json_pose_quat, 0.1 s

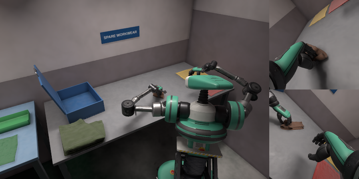R 552 36 203, 12 17 -98, 57 79 21, 48, tips 15 15 125, 21 79 126, 4 78 126, -13 79 121, -27 81 109. L 490 323 24, 24 -2 -97, -94 26 -23, 15, tips 15 -31 125, 21 -61 126, 4 -61 126, -12 -60 122, -28 -61 109. Base. Camera -898 207 1003, 81 21 -55, 22 -97 -4
{"right": {"position": [0.552, 0.036, 0.203], "rotation": [0.032, 0.304, 0.947, 0.101], "gripper": 0.048, "thumb": [0.015, 0.015, 0.125], "index": [0.021, 0.079, 0.126], "middle": [0.004, 0.078, 0.126], "ring": [-0.013, 0.079, 0.121], "little": [-0.027, 0.081, 0.109]}, "left": {"position": [0.490, 0.323, 0.024], "rotation": [0.088, -0.601, 0.790, -0.081], "gripper": 0.015, "thumb": [0.015, -0.031, 0.125], "index": [0.021, -0.061, 0.126], "middle": [0.004, -0.061, 0.126], "ring": [-0.012, -0.060, 0.122], "little": [-0.028, -0.061, 0.109]}, "base": [0.000, 0.000, 0.000]}

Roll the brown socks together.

{"right": {"position": [0.553, 0.037, 0.203]}, "left": {"position": [0.492, 0.322, 0.021], "rotation": [0.086, -0.602, 0.790, -0.082], "gripper": 0.003, "thumb": [0.015, -0.037, 0.124], "index": [0.021, -0.053, 0.125], "middle": [0.004, -0.055, 0.125], "ring": [-0.012, -0.055, 0.122], "little": [-0.027, -0.056, 0.109]}}
